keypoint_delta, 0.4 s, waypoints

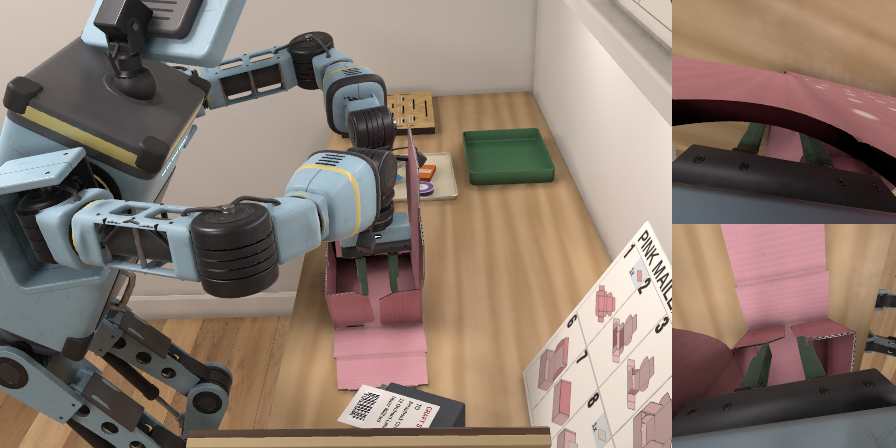R 14 683 1022, 2 100 0, -100 2 -7, 37. L 23 692 1223, 1 100 0, -1 0 -100, 45. Base. Camera 764, -4 48 88, 100 8 0

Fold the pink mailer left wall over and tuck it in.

R502509499500501499491499498 L481529499558492514558492490 B500500500
